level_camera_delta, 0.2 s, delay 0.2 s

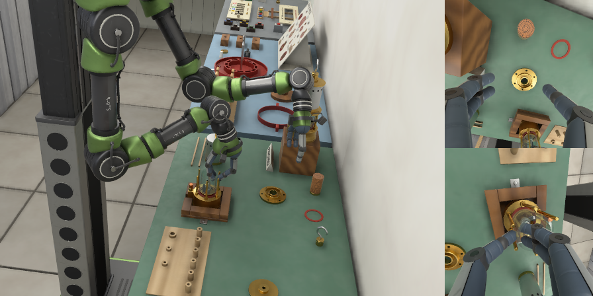R 54 926 1284, -21 98 0, -97 -21 10, 3, tips 0 -11 145, 12 9 147, -12 9 146. L 314 880 1390, 0 100 0, 10 0 -99, 74, tips 0 46 145, 12 -45 147, -12 -45 146. Base. Camera 1901, 4 54 84, 100 -8 0

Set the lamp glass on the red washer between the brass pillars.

R500507500499500500497t500520490i500482492m500484493 L500500500500500500501t500500500i500500500m500500500 B500500500
